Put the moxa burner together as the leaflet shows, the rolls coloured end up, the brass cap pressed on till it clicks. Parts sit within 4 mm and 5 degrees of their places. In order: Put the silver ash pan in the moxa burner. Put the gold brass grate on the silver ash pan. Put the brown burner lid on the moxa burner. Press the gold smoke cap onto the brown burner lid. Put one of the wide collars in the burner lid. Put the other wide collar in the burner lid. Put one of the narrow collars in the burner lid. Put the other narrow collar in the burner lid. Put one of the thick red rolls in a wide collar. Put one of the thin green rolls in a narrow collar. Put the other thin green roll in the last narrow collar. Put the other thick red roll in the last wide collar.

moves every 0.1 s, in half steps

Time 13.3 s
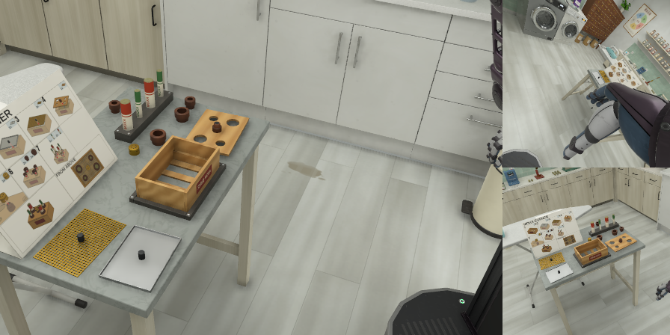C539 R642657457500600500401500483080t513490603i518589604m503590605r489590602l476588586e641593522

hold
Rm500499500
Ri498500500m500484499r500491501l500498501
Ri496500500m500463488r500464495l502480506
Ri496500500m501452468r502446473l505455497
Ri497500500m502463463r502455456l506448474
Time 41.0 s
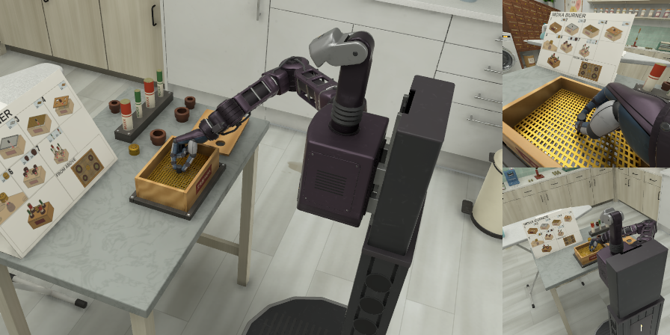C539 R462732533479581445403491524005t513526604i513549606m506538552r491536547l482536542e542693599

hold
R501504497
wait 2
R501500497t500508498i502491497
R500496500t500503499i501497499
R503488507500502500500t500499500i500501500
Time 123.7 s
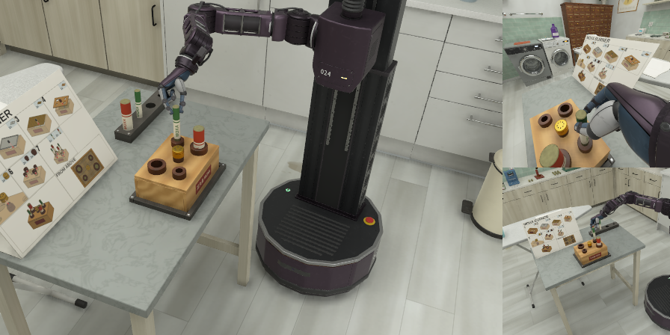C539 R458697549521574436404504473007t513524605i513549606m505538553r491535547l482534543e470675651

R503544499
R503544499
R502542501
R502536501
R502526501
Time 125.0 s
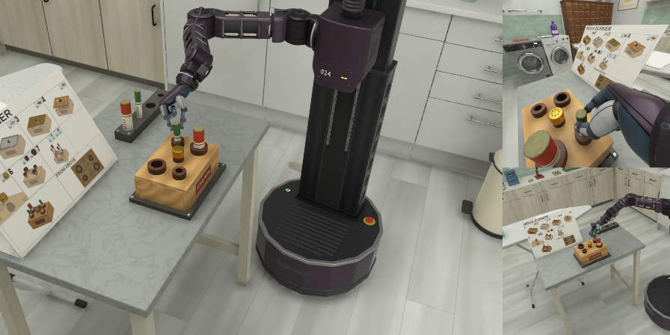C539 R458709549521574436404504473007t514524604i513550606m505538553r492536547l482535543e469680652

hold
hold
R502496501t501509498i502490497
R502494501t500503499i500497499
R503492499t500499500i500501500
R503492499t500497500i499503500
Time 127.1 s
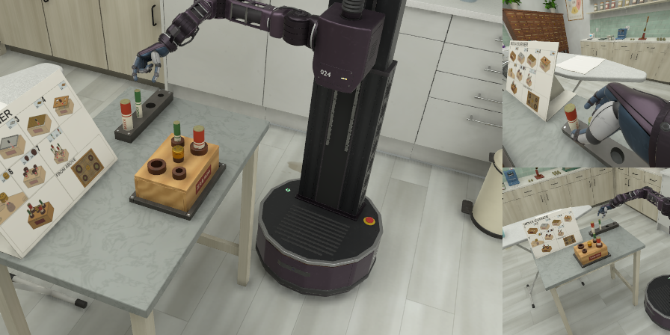C539 R429705605492572431401501512027t513512604i513567606m505536562r492534556l482533550e481680695

R470540557501514503500
R484524530
hold
R501502498
hold
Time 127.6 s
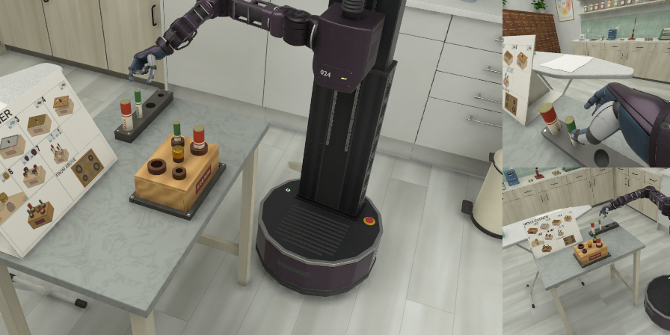C539 R424711612487572432402499519027t513512604i513567606m505536562r492534556l482533550e484680699

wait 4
R502498497
hold
hold
hold
R499514486t500505500i500495500
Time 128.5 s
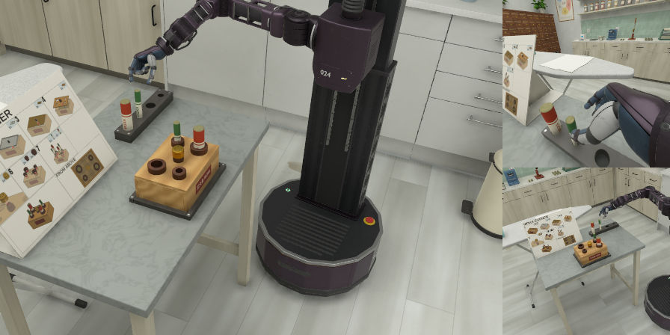C539 R424711612487572432402499519027t513512604i513567606m505536562r492534556l482533550e484680698

R497528475
R495534469t500505500i500494500
R496530472t500504500i500494500
R498522480t500504500i500494500
R500516484t500504500i500494500
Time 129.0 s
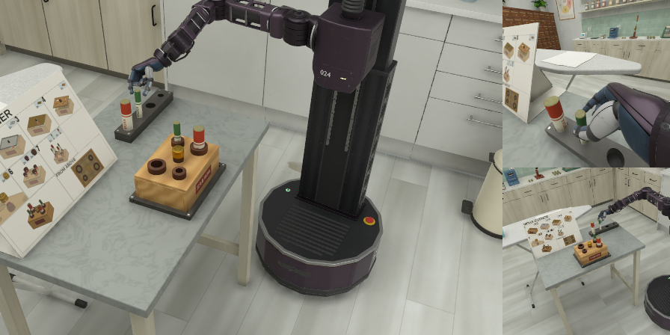C539 R423718606487572432402499518016t513519605i513558606m505536562r492534556l482533550e480681693

R501508491t500504500i500493500
Rt500504500i500493500
Rt500505500i501493500
Rt500505500i501493500
Rt500501500
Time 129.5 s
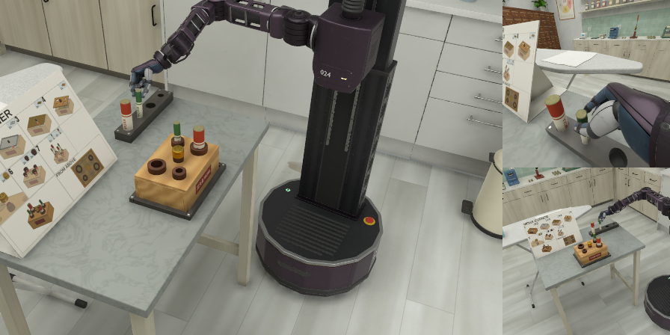C539 R423719605487572432402499518007t513523605i513550607m505536562r492534556l482533550e479681692

Rt500505499i501493498r500500499l500500499
R503498499499500497500t501510497i502490496m500500498r500500498l500500498
Rt501514496i502488495m500500497r500500497l501500498
R501498498500500500500l501500498
R501492498t501514496i502486495m500500497r500500498l501501498
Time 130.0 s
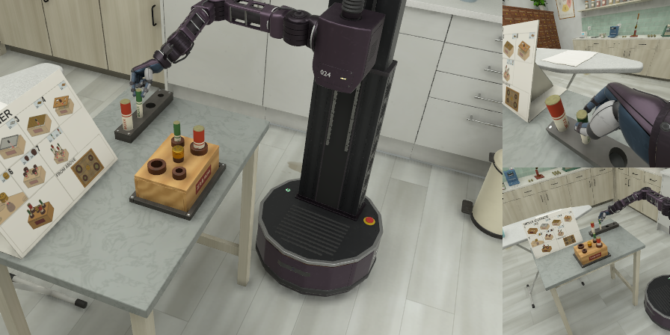C539 R423718605487572432402500518006t513524604i514549606m505536560r492533553l483533548e480681692

R501482498m500500497r500500498
R504460498r500500498l500500498
R505438491
R514420473500498500500m500500497r500500498l500500498
R524414449t502511497i500488496r500500498
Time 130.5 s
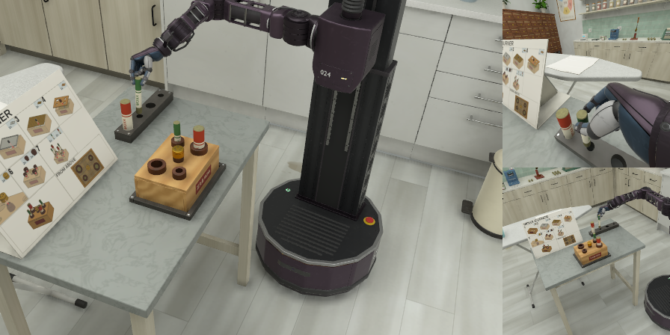C539 R424705602488572432402500518006t512524604i515549606m505537556r492533550l482533545e479680691

R532414433500496500500t502508498i500492497l500501498
R534414425500496500500t502507499i500493498m500501499r500501499e473486437
R535418423500496500500t502508498i502491497m500501500e475478430
R538426418500496500500t501509498e479474424
R541436410499494502500t501510498i502490497r499501500e480472418
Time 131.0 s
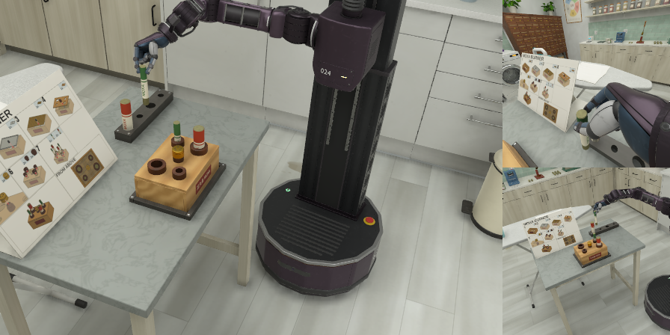C539 R433685583490572432401501514007t514524605i514549606m505537554r492534549l482534544e472676675

R544446405499494502500r499501499
R547460400500494500500t501511497i501489496m500500499
R549470396500494500500t501511497i501488496r500501499l500501499e496464406
R550480395500494500500t501512496i501487495r500501499e505450412
R550488395499494502500t501514496i502486495m500500499e513444414
